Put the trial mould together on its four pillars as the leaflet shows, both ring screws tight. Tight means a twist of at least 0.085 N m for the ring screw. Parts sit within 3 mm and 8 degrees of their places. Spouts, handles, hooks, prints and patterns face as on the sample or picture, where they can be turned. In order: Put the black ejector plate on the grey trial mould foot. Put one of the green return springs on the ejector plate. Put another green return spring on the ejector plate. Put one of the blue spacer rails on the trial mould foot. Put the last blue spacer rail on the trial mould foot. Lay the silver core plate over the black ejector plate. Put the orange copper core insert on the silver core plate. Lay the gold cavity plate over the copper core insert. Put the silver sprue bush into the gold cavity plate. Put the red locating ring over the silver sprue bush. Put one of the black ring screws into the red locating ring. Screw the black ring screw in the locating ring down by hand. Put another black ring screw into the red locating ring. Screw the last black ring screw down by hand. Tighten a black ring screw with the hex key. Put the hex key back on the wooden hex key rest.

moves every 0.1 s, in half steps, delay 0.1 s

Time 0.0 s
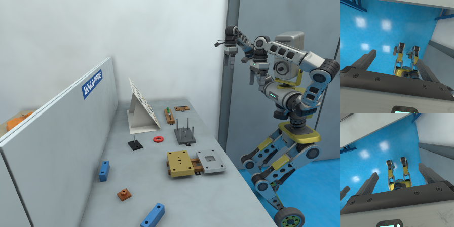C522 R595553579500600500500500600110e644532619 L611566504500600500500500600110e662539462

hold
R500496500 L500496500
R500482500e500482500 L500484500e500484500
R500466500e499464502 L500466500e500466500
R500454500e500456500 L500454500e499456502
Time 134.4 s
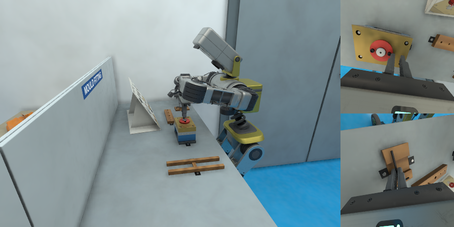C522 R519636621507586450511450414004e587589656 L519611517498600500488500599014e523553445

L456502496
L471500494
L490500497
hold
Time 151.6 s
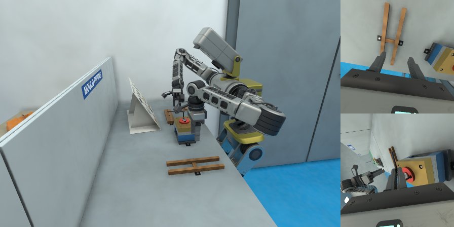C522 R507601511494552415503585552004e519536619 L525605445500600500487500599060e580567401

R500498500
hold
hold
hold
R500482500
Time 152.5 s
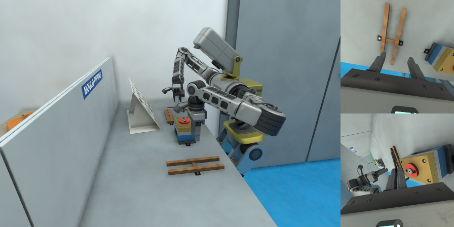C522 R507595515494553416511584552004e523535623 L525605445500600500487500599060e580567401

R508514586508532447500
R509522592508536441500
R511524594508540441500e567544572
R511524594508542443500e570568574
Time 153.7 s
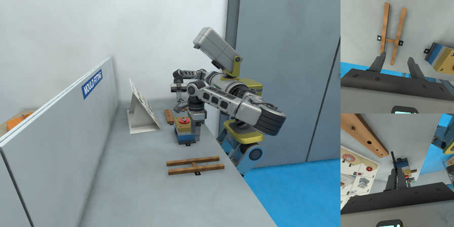C522 R514607574500572431600496496004e566582658 L525605445500600500487500599060e580567401

R508524598515550452500
R509524596515550452500
R509524596515552452500
R508522598517554454500e531512494
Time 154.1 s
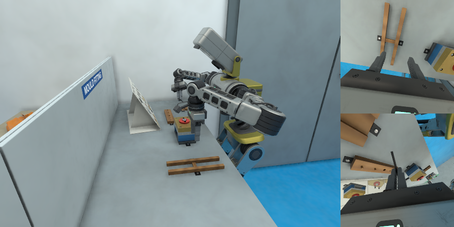C522 R516612595503578437583463459004e577588657 L525605445500600500487500599060e580567401

R509524596516554456500e527510496
R508532590516554458500e523500497
R507540582516552460500e516496498
R504552557515548464500e516498498
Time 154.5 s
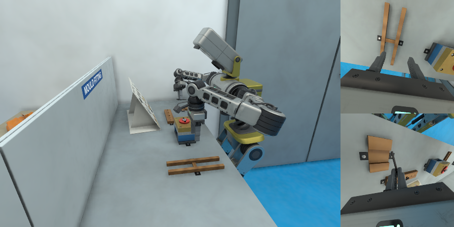C522 R518618614505583444545448427004e584590656 L525605445500600500487500599060e580567401

R502566529512542469500
R500566512509528481500
R499556504505516491500
R500538502
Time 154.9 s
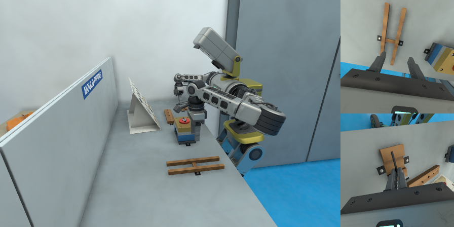C522 R519632621507585449514448416004e586589656 L525605445500600500487500599060e580566401

R500522500
hold
R500502500
hold
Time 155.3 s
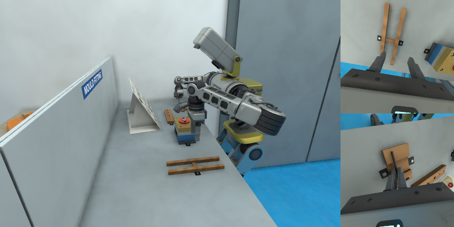C522 R519636621507586449512449415004e586588656 L525605445500600500487500599060e580566401

hold
R500500500500500500510
hold
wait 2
R499494504
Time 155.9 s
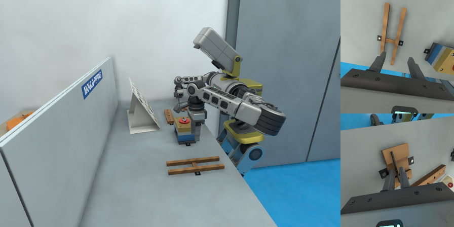C522 R519636620507586449512448415014e586588656 L525605445500600500487500599060e580566401

R498482512
R497462520e496504499
R496442528e492502501
R496430532500500500540e490498503
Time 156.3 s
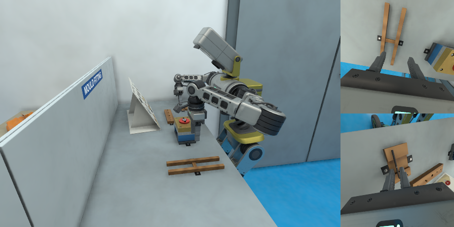C522 R518630624507586449512449415014e586589656 L525605445500600500487500599060e580566401

R496428530500500500540e485482506
R497438522500500500540e489472507
R498456514500500498516e493474505
R497476508e497482504
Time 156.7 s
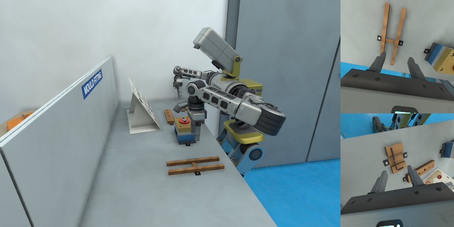C522 R517615629507586449512449415060e584586657 L525605445500600500487500599060e580567401

R497492504
R500498500
hold
hold
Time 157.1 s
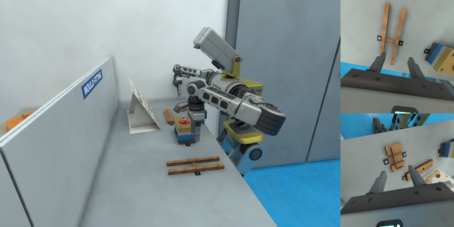C522 R517613630507586449512449415060e583583658 L525605445500600500487500599060e580567401

hold
hold
hold
hold
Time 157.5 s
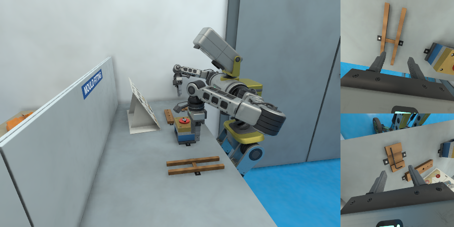C522 R517613630507586449512449415060e583583658 L525605445500600500487500599060e580567401

hold
hold
hold
hold
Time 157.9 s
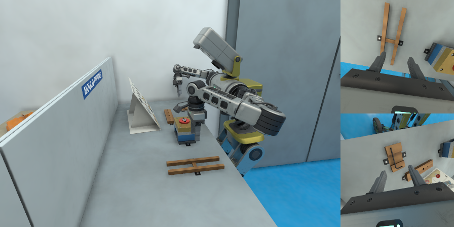C522 R517613630507586449512449415060e583583658 L525605445500600500487500599060e580567401

done
